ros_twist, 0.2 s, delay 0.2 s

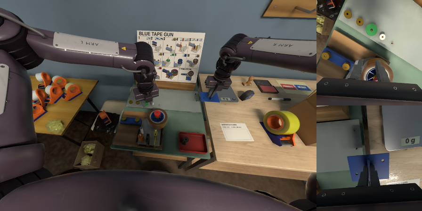R 584 -257 979, 0 0 -100, 0 -100 0, 5. L 478 101 986, 8 4 -100, 44 -90 0, 31. Base. Head 6 53. Camera 131 6 1438, 60 6 -80, 10 -100 0

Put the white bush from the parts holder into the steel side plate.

right_twist: {linear: {x: 0.000, y: 0.000, z: 0.000}, angular: {x: 0.00, y: 0.00, z: 0.00}}
right_gripper: {position: 0.000}
left_twist: {linear: {x: 0.149, y: -0.018, z: -0.063}, angular: {x: -0.12, y: 0.07, z: 1.92}}
left_gripper: {position: 0.031}
cmd_vel: {linear: {x: 0.000, y: 0.000}, angular: {z: 0.00}}
head: {pan: 0.00, tilt: 0.00}
